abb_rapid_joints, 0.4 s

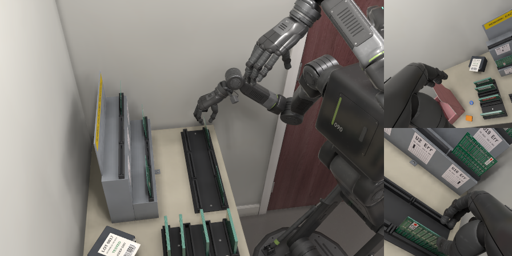R joints -12 23 45 121 36 -85 -8, 300 -506 927, 3 -1 -100, 96 -29 3, 22, tips 15 29 124, 24 65 125, 7 66 125, -10 40 66, -22 40 59. L joints 138 1 -75 70 -84 108 -109, 362 -71 1452, 0 0 -100, -100 0 0, 96, tips 15 12 123, 21 -106 124, 4 -106 125, -13 -107 122, -28 -104 102. Torso joints 376. Base. Camera 862 552 1960, -32 -67 -67, -91 42 0
T_ROB_R: MoveAbsJ [-12.4,22.9,45.1,120.7,36.3,-85.5,-7.6], vmax, fine, tool0;
T_ROB_R: g_MoveTo 21.7;
T_ROB_R: Set_thumb [15.3,28.8,123.9];
T_ROB_R: Set_index [23.7,65.3,125.0];
T_ROB_R: Set_middle [6.7,65.7,124.9];
T_ROB_R: Set_ring [-9.7,40.0,65.8];
T_ROB_R: Set_little [-21.5,39.5,59.1];
T_ROB_L: MoveAbsJ [138.3,1.4,-75.1,70.2,-84.2,107.9,-108.8], vmax, fine, tool0;
T_ROB_L: g_MoveTo 96.0;
T_ROB_L: Set_thumb [15.0,12.0,123.1];
T_ROB_L: Set_index [21.1,-105.7,124.2];
T_ROB_L: Set_middle [4.0,-106.2,125.3];
T_ROB_L: Set_ring [-12.5,-106.9,121.5];
T_ROB_L: Set_little [-28.1,-104.4,102.2];
Set_torso [375.8];
Set_base [0.0,0.0,0.0];

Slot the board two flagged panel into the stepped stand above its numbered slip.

T_ROB_R: MoveAbsJ [-13.6,19.6,43.4,117.5,33.8,-80.5,-10.5], vmax, fine, tool0;
T_ROB_R: g_MoveTo 16.2;
T_ROB_R: Set_thumb [15.4,30.8,123.9];
T_ROB_R: Set_index [23.8,63.1,125.0];
T_ROB_R: Set_middle [6.7,63.0,124.9];
T_ROB_R: Set_ring [-9.7,40.0,65.5];
T_ROB_R: Set_little [-21.3,39.5,58.5];
T_ROB_L: MoveAbsJ [138.2,1.5,-75.2,70.4,-84.3,107.8,-108.6], vmax, fine, tool0;
Set_base [0.1,0.0,0.0];
